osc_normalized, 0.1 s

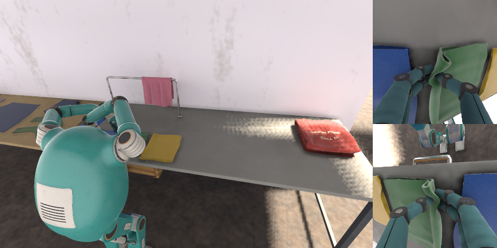R 328 127 833, 0 -41 -91, 0 91 -41, 1, tips 0 -11 144, 12 7 146, -12 7 145. L 504 130 832, 1 -41 -91, 0 -91 41, 0, tips 0 9 144, 12 -9 146, -12 -9 146. Base. Camera -531 -678 1683, 80 23 -55, 24 -97 -6

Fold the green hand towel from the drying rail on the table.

[0.000, 0.005, 0.005, 0.024, -0.006, 0.001, 0.76, 0.000, -0.020, 0.006, 0.000, 0.020, 0.003, 0.000, 0.022, 0.003, 0.000, 0.001, 0.003, 0.022, 0.001, 0.000, 0.77, 0.000, 0.018, 0.004, 0.000, -0.015, 0.001, 0.000, -0.015, 0.001, 0.000, 0.000, 0.000]
